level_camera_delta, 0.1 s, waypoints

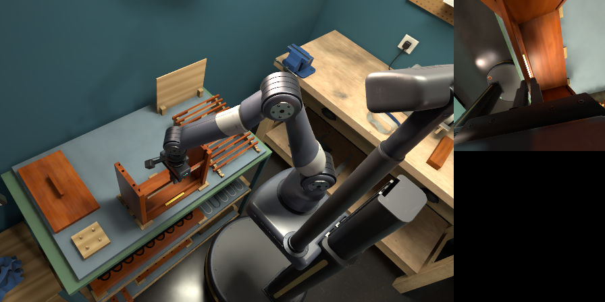R -24 950 560, 1 100 0, -67 0 75, 8. Base. Camera 1146, 14 79 59, 99 -17 0

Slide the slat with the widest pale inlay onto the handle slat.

R500581499502500498492 B500500500
